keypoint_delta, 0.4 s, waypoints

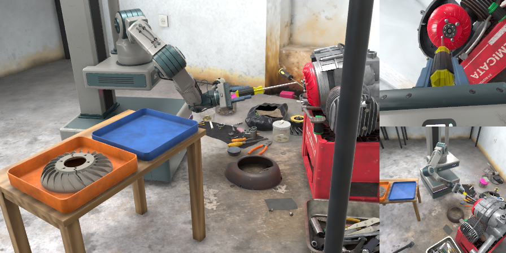R 208 584 1588, 98 -19 -12, 6 74 -67, 31. Base. Camera 952, -2 42 91, 100 6 0

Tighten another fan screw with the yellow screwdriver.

R501501499509545504490457492
